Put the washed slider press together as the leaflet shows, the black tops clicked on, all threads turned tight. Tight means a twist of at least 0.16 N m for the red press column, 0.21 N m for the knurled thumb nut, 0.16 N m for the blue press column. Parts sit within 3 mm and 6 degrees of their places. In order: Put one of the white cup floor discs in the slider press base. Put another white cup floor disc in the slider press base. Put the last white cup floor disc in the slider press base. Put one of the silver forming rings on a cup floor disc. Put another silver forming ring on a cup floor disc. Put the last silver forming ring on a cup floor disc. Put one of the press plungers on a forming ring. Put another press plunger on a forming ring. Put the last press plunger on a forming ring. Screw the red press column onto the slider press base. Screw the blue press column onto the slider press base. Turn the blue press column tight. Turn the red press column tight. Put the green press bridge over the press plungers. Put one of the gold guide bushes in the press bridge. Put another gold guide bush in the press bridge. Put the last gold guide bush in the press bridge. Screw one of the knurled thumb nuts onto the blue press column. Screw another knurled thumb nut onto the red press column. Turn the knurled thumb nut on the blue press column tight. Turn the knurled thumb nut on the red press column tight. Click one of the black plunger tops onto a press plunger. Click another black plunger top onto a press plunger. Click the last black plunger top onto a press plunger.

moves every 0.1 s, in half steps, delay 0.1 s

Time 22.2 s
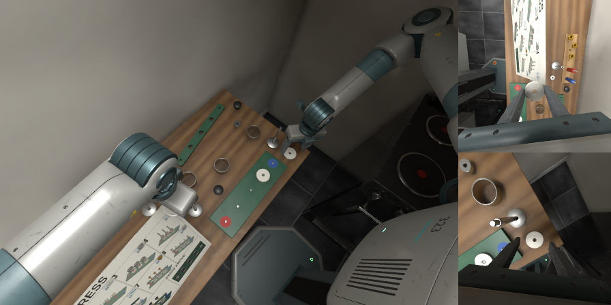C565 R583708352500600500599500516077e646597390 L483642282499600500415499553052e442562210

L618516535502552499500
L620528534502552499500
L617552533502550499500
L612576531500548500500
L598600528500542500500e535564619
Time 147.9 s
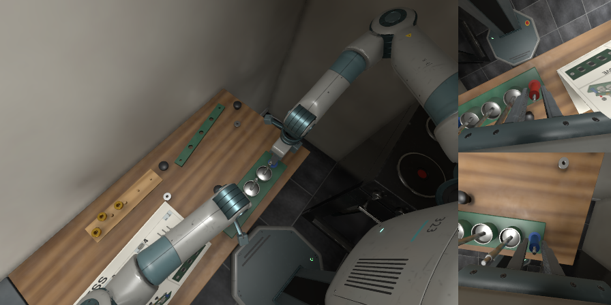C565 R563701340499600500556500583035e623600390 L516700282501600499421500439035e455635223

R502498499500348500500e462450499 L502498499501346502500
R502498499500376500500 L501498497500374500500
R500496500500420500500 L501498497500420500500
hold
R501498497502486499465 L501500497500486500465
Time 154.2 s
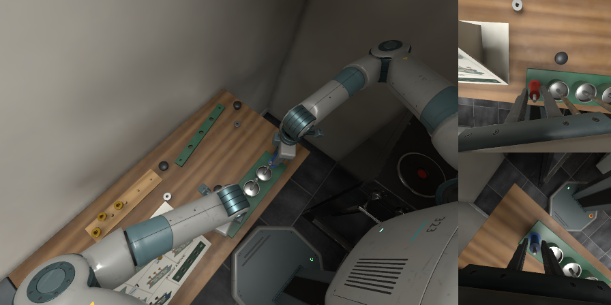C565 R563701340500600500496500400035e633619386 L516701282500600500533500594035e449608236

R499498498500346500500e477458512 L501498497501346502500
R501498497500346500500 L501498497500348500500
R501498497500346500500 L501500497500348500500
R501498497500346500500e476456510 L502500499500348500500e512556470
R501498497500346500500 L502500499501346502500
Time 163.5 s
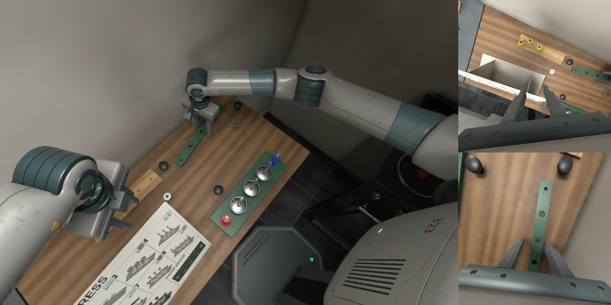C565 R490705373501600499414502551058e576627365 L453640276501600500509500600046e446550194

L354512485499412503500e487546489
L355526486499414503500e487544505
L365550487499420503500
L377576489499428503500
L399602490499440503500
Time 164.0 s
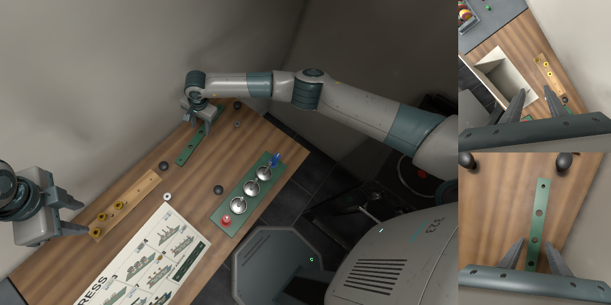C565 R489707374500600500414500550058e573627363 L425645273501600500453501588050e444557191

L417620493500452504500
L437634496502464503500e484582535
L453642495502472503500e485590534
L466648497501480502500
L477652497501484502500
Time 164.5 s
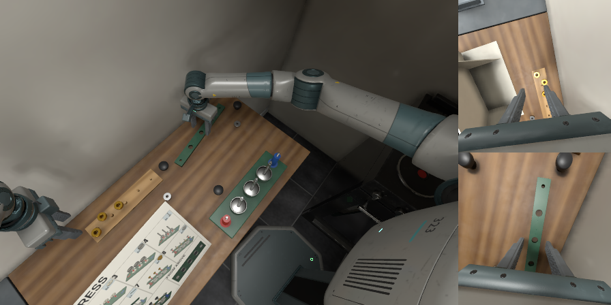C565 R489708374500600500414500550058e574627363 L410669271501600500429501570050e441570196

L487652501
L492648502502494503500
L499628503
L501598502
R503498498 L503560501501500502500
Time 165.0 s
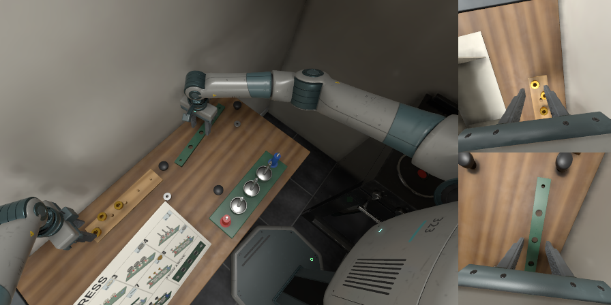C565 R489708374500600500414500550058e574627363 L406697271501600500424501565050e440587203

hold
hold
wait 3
L504498500
R504498500 L505498501
L508498502
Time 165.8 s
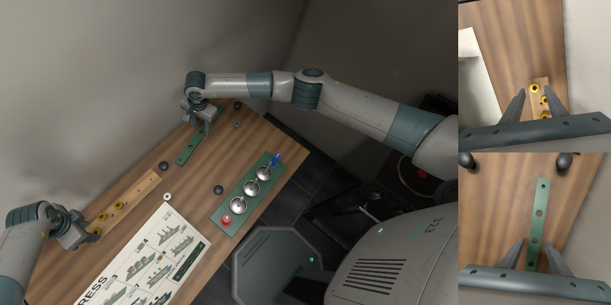C565 R489708374500600500414500550058e574627363 L406703271500600500424500565050e440591205

R505496501
hold
L504496500
hold
hold
R502518499
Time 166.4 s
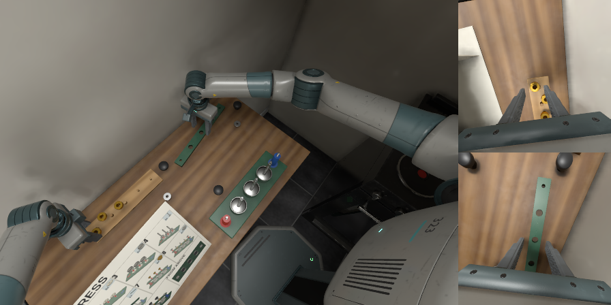C565 R490707374500600500414500550058e574627363 L407703272500600500424500565050e440591205

R502536499
R501548497
R501546497
R502530499
hold
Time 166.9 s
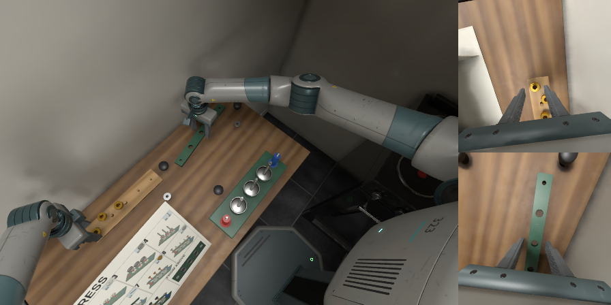C565 R489714373501600500414501550058e572630361 L407703271500600500424500565050e440591205

hold
hold
R504498500498500501460
R504498500498500501460
R504498500500500500460
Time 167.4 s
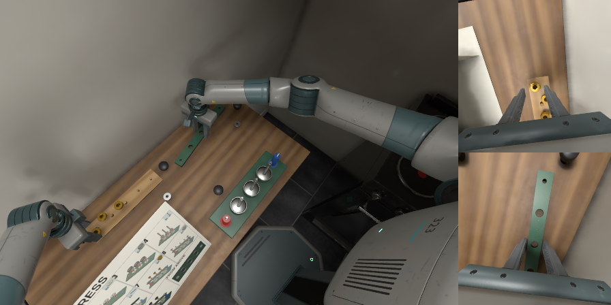C565 R489716374500600500414500550035e572631360 L407703271500600500424500565050e440591205

R504498500500500500490
R504498500500500500490
R504498500500500500490
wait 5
R503478498
R503454498500498500500
R504414495501494502500
R508380493501490502500
R516356484500478500500
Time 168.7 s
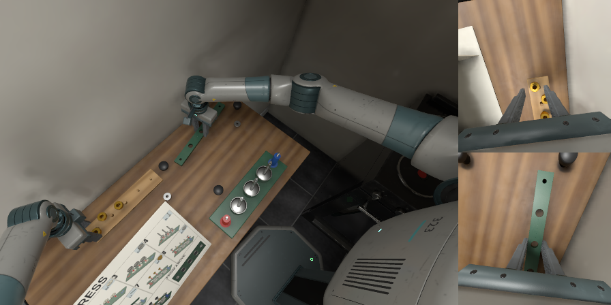C565 R489711374500600500413500550036e573629362 L407703272500600500424500565050e440591205

R524350474500468500500
R531360463497454499500
R537376457497444499500
R541400452497436499500
R542420449499432498500
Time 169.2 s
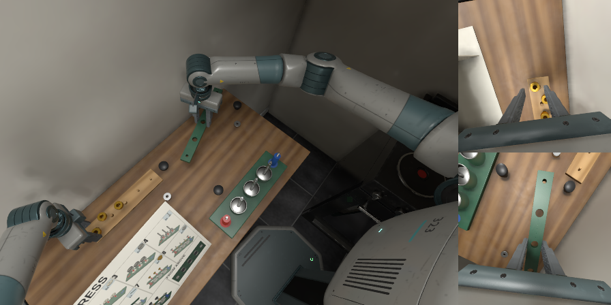C565 R493686369500600500404500529036e579618371 L407703271500600500424500565050e440591205

R544440448499432498500
R543454447499432498500
R544466448499432498500
R544474448500432500500
R544480448500432500500
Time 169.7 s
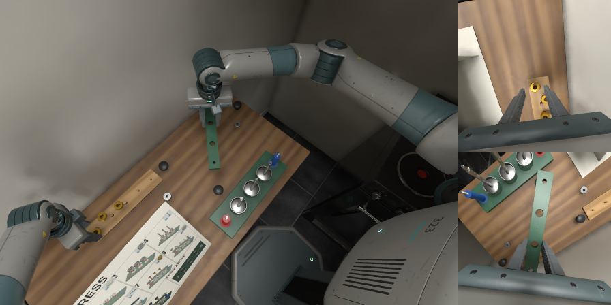C565 R501674359500600500401500484036e584613376 L407703271500600500424500565050e440591205

R545482450498432501500
R544484448497432499500
R544484448499432498500
R544486448499432498500
R544486448500432500500
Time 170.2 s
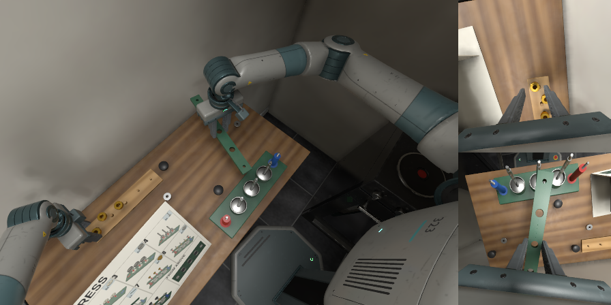C565 R508671349500600500419500442036e588612378 L407703272500600500424500565050e440591205

R542486449500432500500
R543486451500432500500
R543486451499434498500
R545486450499434498500
R544484448499434498500
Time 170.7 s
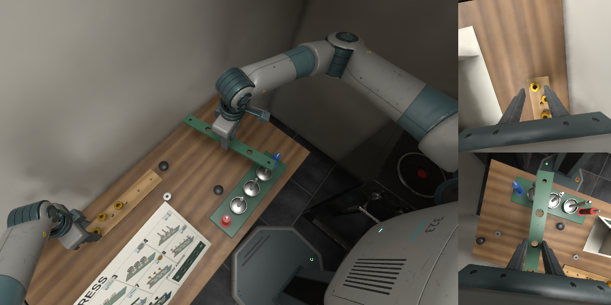C565 R516669340500600501454501411036e591610380 L407703271500600500424500565050e440591205

R544484448500432500500
R542484449500432500500
R543486451500432500500
R543486451499432498500
R544486448499432498500
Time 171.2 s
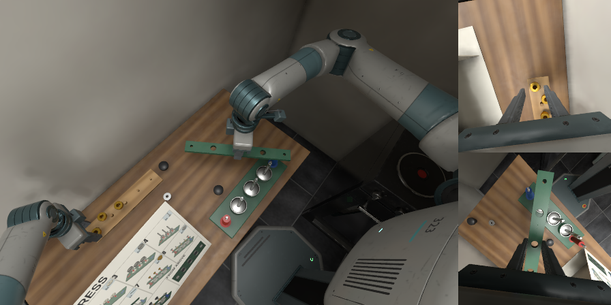C565 R524667330500600501498501400036e591608380 L407703271500600500424500565050e440591205

R544486448499434498500
R544488448499434498500
R545492450500434500500
R543496451500432500500
R543506451500432500500
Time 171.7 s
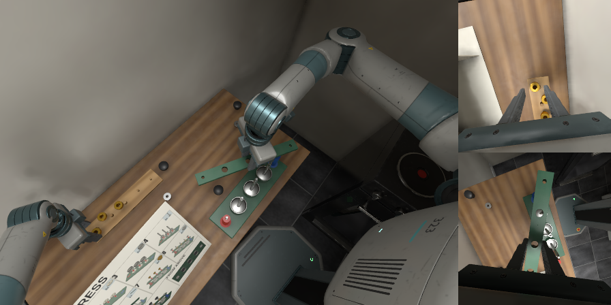C565 R532665320500600501542501409036e590607380 L407703271500600500424500565050e440591205

R541516452499436498500
R535530461499448498500
R527540470497462499500
R518532483
hold
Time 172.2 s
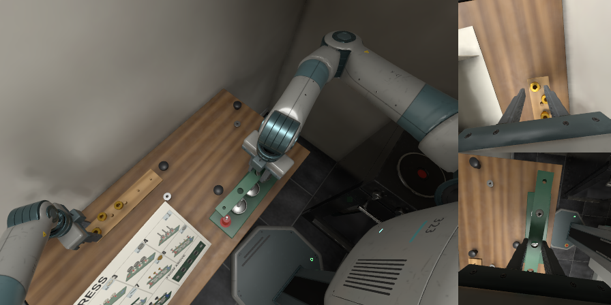C565 R538669312500600501574500433036e589610379 L407703271500600500424500565050e440591205

R505504497
hold
hold
hold
hold
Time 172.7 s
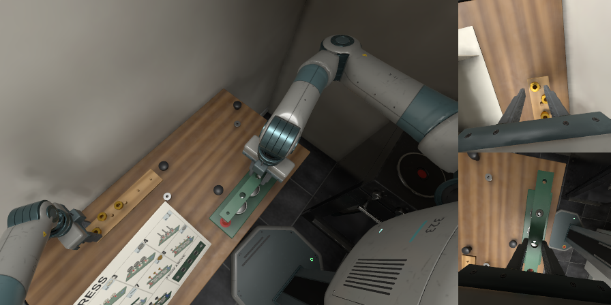C565 R539672311500600500577500436036e589612379 L407703272500600500424500565050e440591205

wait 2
R504506500501500502500 L503514501
R504516500 L502532499
R504526500 L502544499e504530526
R503532501 L502542499e504528526
R503540501 L502530499
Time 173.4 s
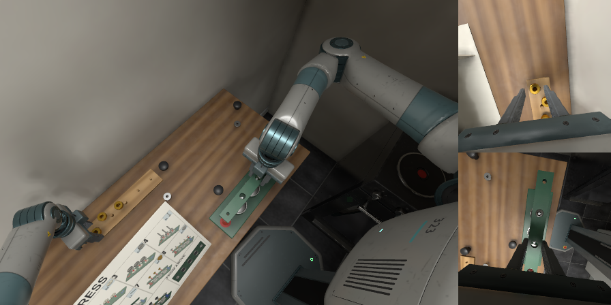C565 R539675311500600501577501436036e590613378 L407708271500600500424500565050e440594207

R503548501
R503550498
R503544498
R503532501
R504522500e506508499
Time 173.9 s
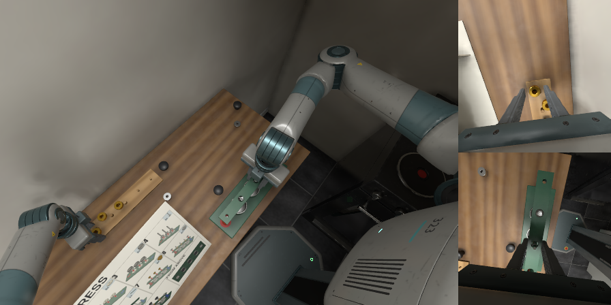C565 R539684311500600501577501436036e592619377 L406711271500600500424500565050e440596208

R503516501e504504500
R502516499e504504500 L504496500
R504524500
R503530501
R503530501
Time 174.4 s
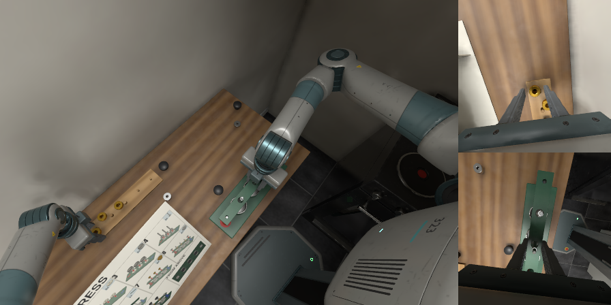C565 R539689311500600500577501436036e593621377 L407711271500600500424500565050e440595208

R502524499
hold
hold
R503500501
L503496501498500501460
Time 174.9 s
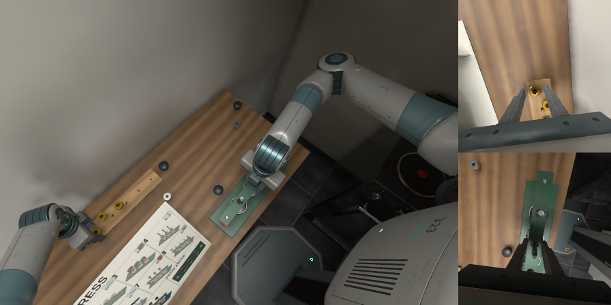C565 R539693311500600500577501436036e593624376 L407711271500600500424500565050e440595208

L503496501498500501460
L503498501500500500460
L502498499500500500490
L503498498500500500490
L503496498500500500490
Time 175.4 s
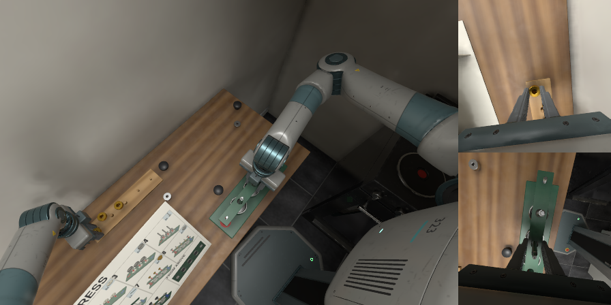C565 R539693311500600501577500436036e593624376 L407711272500600500424500565029e441595209

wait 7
L502496499
hold
hold
L503496501
hold
hold
R503500501501500502514
hold
hold
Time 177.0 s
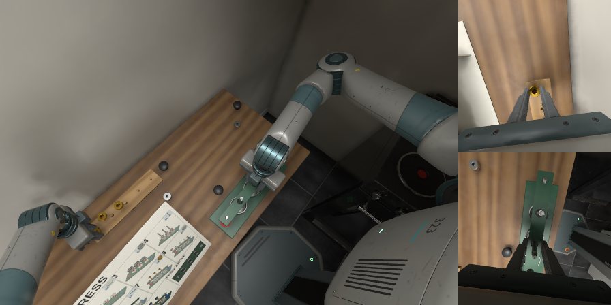C565 R539693311500600501577501436044e593624376 L406711271500600500424500565029e440595209

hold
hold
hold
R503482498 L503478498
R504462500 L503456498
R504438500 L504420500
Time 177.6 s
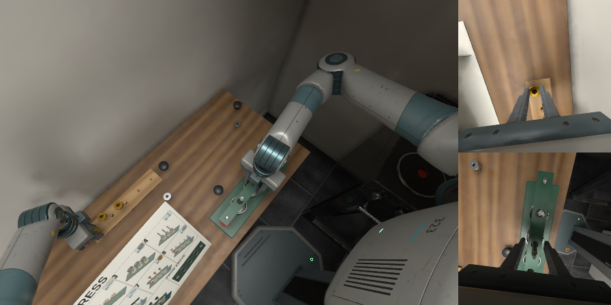C565 R539692311499600501577501436050e593624376 L406710271500600500424500565029e440595209

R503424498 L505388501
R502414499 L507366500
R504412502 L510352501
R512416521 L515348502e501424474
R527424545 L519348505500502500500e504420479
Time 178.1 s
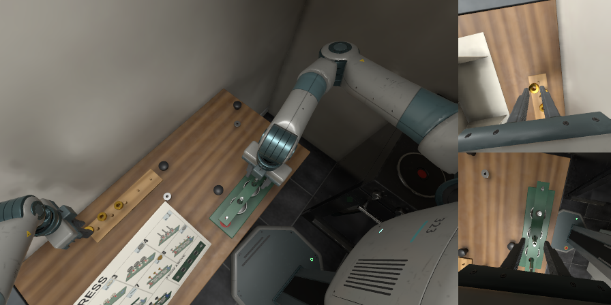C565 R539678311499600501577501436050e591616378 L407688272500600500424500565022e440584202

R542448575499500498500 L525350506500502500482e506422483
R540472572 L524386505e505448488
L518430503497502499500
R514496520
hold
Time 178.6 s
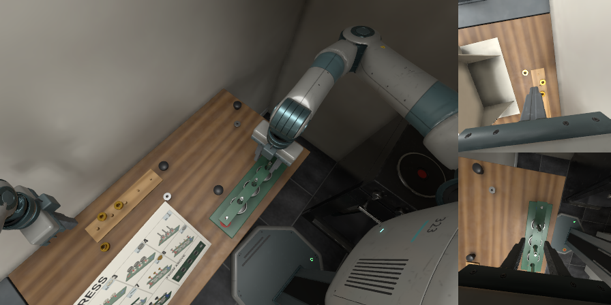C565 R545670322499600500577501436050e602609384 L411665273499600500425499566000e441571197

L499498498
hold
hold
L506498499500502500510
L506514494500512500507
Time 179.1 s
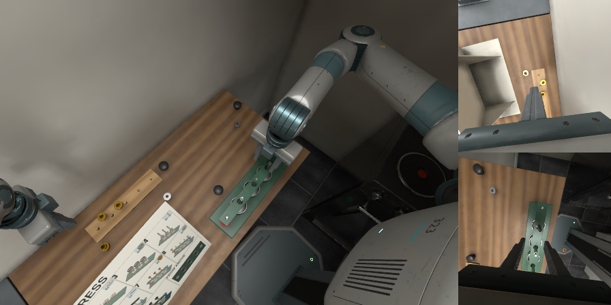C565 R545670322500600501577500436050e602608384 L410665272500600500425500566000e441571197

L508536486500528500509
L510570473500552500500
L513598462500572500514
L515618454500586500500
L516628453501592502508e497562488
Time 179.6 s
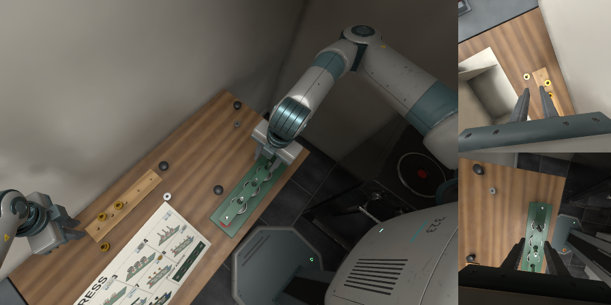C565 R545670322500600500577501436050e602608384 L411676269500600499446501584027e440575195

L516632456501590502500
L513630460501582502500
L512610470500560500500
L508584479500538500500
L506550490500520500500
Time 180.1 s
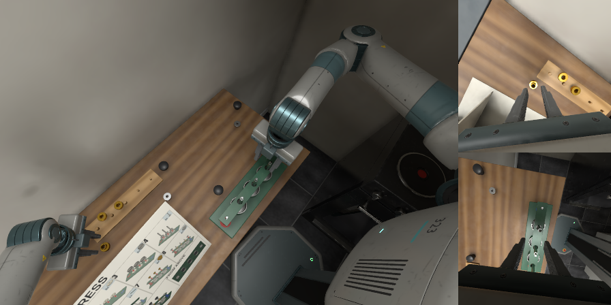C565 R545670322500600501577501436050e602608384 L413701261500600500497500600035e440587193

L504524495
hold
hold
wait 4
L503508501
L504518500
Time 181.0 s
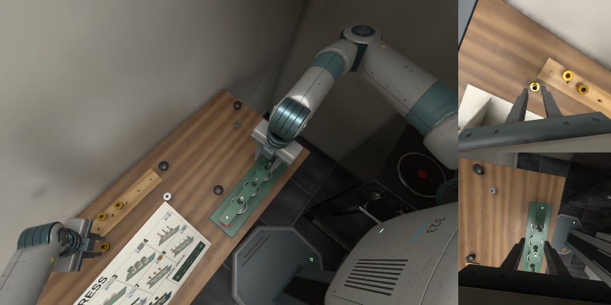C565 R545670322500600501577500436050e602608384 L414705260500600500503500600035e440591194

L504532500
L504538500
L503536501
L503530501
hold
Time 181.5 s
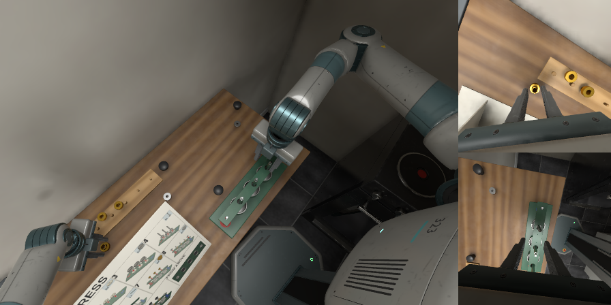C565 R545670322500600501577501436050e602608384 L414711260500600500503500600035e440594196

hold
hold
hold
L503498501502498499466
hold
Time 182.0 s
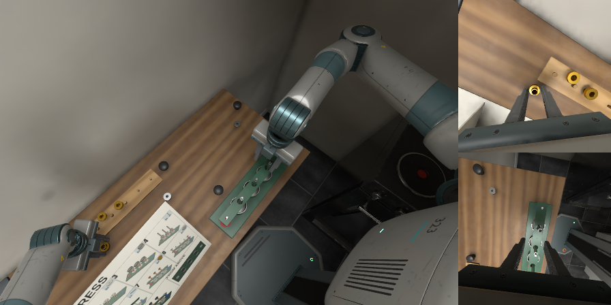C565 R545670322500600501577501436050e602608384 L414714260500600500503500600035e440596196

hold
L502498499501500502500
hold
hold
hold
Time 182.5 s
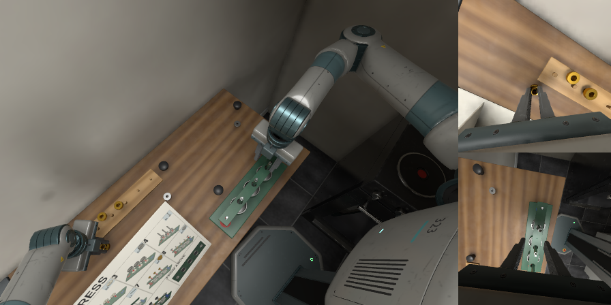C565 R545670322500600501577501436050e602608384 L414714260500600501502499600017e440596196

hold
R502484499494502501500 L503480501
R503470498486506504500 L504458500e497474499
R501448497475510508500 L508424505502500496500
R499432498464516510500 L512394509504500495500
R491426496456518512500 L516372511507500491500
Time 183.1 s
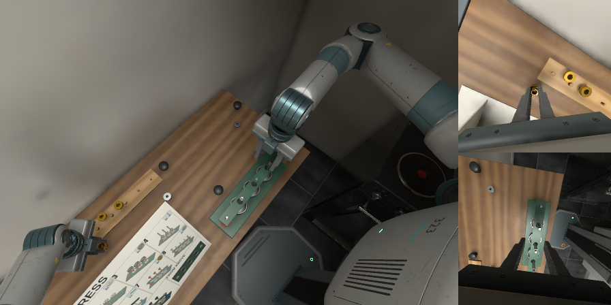C565 R544665322498600493575497434050e605607385 L414708261500600501502499600017e440593194

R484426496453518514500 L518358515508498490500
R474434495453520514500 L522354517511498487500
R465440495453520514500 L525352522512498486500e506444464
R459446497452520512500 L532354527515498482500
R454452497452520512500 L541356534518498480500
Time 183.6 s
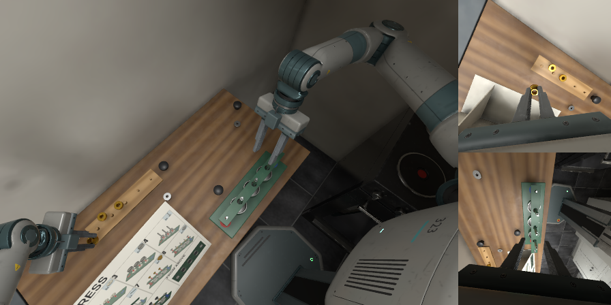C565 R540652321487592464567482428050e620606388 L417681264507599508501492600017e441582185

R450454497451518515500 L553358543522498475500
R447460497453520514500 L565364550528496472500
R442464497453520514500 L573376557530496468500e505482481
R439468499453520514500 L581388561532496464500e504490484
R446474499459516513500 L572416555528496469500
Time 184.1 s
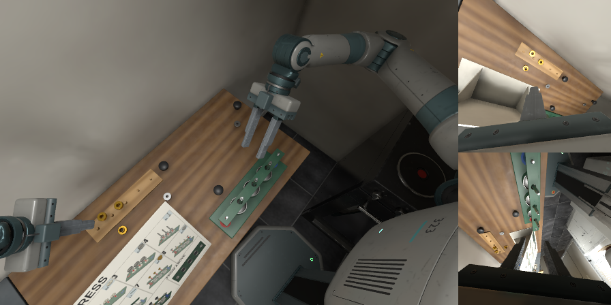C565 R530644321473575439560464429050e626613388 L428655273523594524496476597000e442575178

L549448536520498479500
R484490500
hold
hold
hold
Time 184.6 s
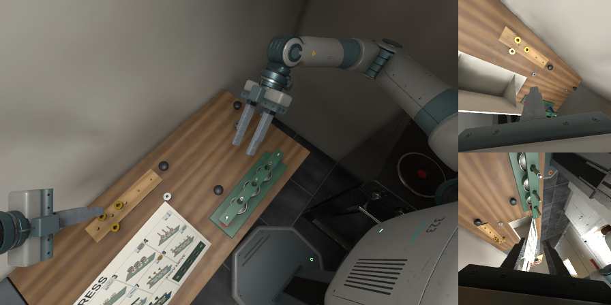C565 R524641321466564431558456432050e627618386 L435647279533588534491467594000e443575176

L499518498497508507510
L492544498494518513517
L484584496490534522500
L475618496487546529512
L469640495484556535500e486528585
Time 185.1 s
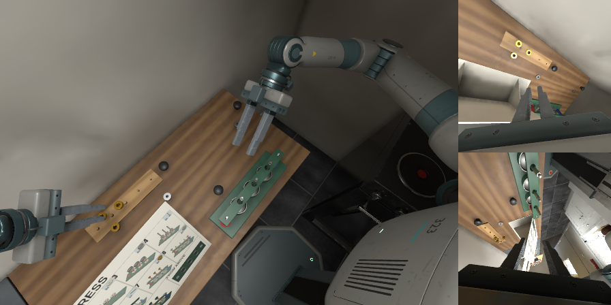C565 R524641321466564431558456431050e627618386 L433654278531591528504469595029e442576179

L466650494483558538512
L465650495482560541500
L464652494482560541509
L465650495483558538500
L467646496485552534500e501552583
